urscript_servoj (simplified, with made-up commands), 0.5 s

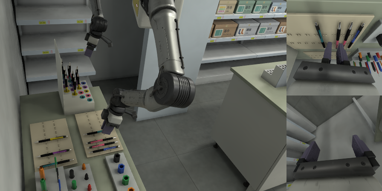R joints 64 48 -125 128 19 -71 114, 303 -220 143, 31 -4 -95, 13 99 0, 94. L joints -12 66 -56 119 -2 -55 82, 209 362 63, 34 10 -93, -11 99 7, 17. Torso joints 567. Base. Camera 249 1186 871, -17 -79 -59, -98 12 12
right: servoj([1.1223, 0.8361, -2.1853, 2.2388, 0.3393, -1.2321, 1.9869])
right: rq_move(0)
left: servoj([-0.2125, 1.1482, -0.9695, 2.0818, -0.0358, -0.9663, 1.4382])
left: rq_move(209)
set_torso([0.567])
set_base([0.000, 0.000, 0.0000])

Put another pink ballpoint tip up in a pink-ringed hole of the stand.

left: servoj([-0.2578, 1.1481, -0.9226, 2.0352, -0.0151, -0.8945, 1.5829])
set_base([0.000, 0.000, 0.0001])
